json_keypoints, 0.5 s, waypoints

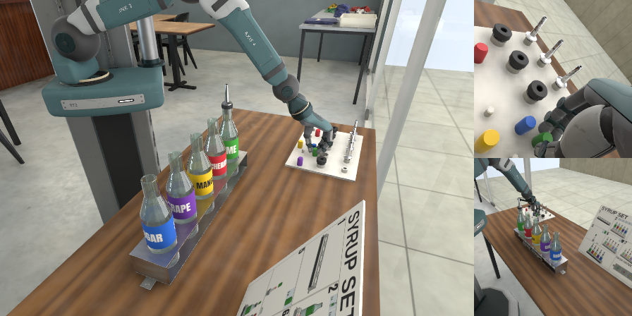R 218 656 35, 0 0 -100, 25 97 0, 9, tips 15 34 125, 24 58 125, 6 58 125. Base. Camera 935 236 506, -82 18 -54, 22 97 -1
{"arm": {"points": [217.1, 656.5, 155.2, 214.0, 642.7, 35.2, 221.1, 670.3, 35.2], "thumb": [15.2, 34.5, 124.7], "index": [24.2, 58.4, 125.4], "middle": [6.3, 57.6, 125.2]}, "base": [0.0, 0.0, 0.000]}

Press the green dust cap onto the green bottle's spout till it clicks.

{"arm": {"points": [219.5, 618.3, 230.9, 216.8, 609.1, 110.8, 222.3, 628.3, 110.9], "thumb": [16.2, 45.7, 121.6], "index": [23.2, 53.6, 123.9], "middle": [6.0, 53.0, 123.3]}, "base": [0.2, 0.0, 0.000]}
